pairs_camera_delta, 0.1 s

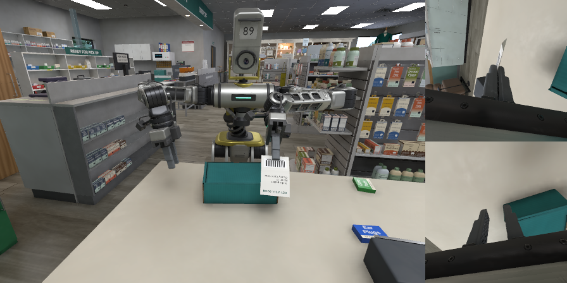R -126 67 673, 20 94 28, 16 -31 94, 26. L 180 45 604, -14 84 -53, 10 55 83, 0. Base. Camera 446, 0 -94 -35

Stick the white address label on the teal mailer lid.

R: position x=+0 y=+0 z=+0 | L: position x=-52 y=-11 z=+27 rotation rx=-0.6 ry=-0.4 rz=+0.1 | base forward=+0 left=+0 turn_left=+0.0
